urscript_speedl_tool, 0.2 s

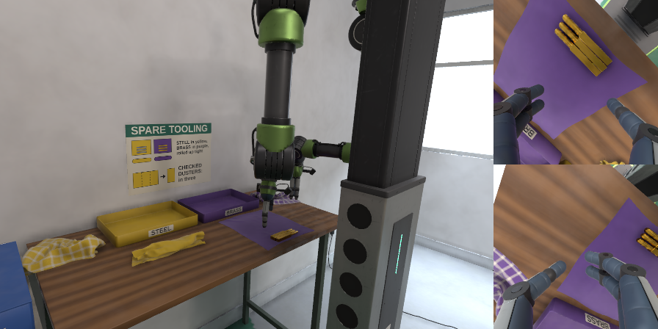R 227 395 1256, 0 100 0, -17 0 -98, 26, tips 0 -22 145, 12 21 146, -12 21 147. L 91 417 1058, 1 97 25, -17 25 -95, 88, tips 0 53 145, 12 -52 147, -12 -52 147. Base. Camera 1344, 1 21 98, 100 -4 0

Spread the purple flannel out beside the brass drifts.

speedl(in_tool([-0.032, -0.005, 0.011, 0.00, 0.00, -0.23]), a=5) # right
rq_move(189) # right
set_thumb([0.000, 0.000, 0.000]) # right
set_index([0.000, 0.000, 0.000]) # right
set_middle([0.000, 0.000, 0.000]) # right
speedl(in_tool([-0.042, -0.011, 0.005, -0.06, -0.05, 0.52]), a=5) # left
rq_move(121) # left
set_thumb([0.000, -0.024, 0.000]) # left
set_index([0.000, 0.022, 0.000]) # left
set_middle([0.000, 0.028, 0.000]) # left
set_base([0.000, 0.000, 0.00])
